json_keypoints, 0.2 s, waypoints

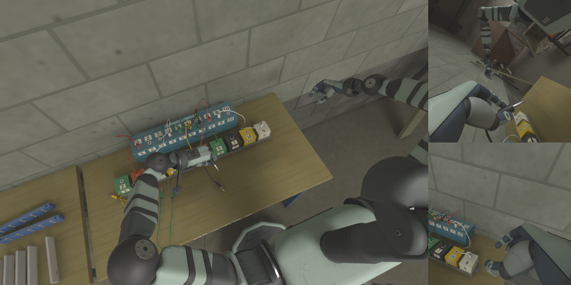R 507 -304 1189, 7 57 -82, 99 -13 -1, 16, tips 12 19 104, 13 59 105, 5 36 62, -8 34 56. L 424 168 1197, 5 -39 -92, 0 92 -39, 2, tips 14 -29 105, 14 -49 105, 6 -38 52, -9 -36 47. Base. Camera 124 234 1915, 45 -13 -89, -39 -92 -6
{"right": {"points": [498.2, -372.4, 1287.1, 489.0, -301.8, 1188.9, 524.2, -306.5, 1188.6], "thumb": [12.4, 19.4, 104.0], "index": [12.6, 59.1, 105.0], "middle": [5.2, 36.1, 62.2], "ring": [-8.2, 34.1, 55.6]}, "left": {"points": [418.0, 215.0, 1307.5, 424.3, 178.5, 1192.9, 424.4, 158.3, 1201.4], "thumb": [14.2, -28.9, 104.6], "index": [13.6, -49.3, 105.2], "middle": [5.7, -37.6, 52.5], "ring": [-8.8, -36.4, 46.5]}, "base": [0.0, 0.0, 0.000]}

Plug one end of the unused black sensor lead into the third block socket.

{"right": {"points": [497.8, -372.4, 1287.2, 488.6, -301.7, 1189.1, 523.9, -306.4, 1188.8], "thumb": [12.2, 19.4, 104.1], "index": [13.0, 58.9, 105.1], "middle": [5.1, 36.0, 61.6], "ring": [-8.2, 34.1, 55.7]}, "left": {"points": [422.7, 214.5, 1272.7, 446.8, 185.6, 1158.3, 447.8, 166.8, 1165.0], "thumb": [16.1, -50.5, 95.7], "index": [17.1, -28.2, 95.6], "middle": [5.6, -37.9, 53.1], "ring": [-8.8, -35.6, 47.0]}}
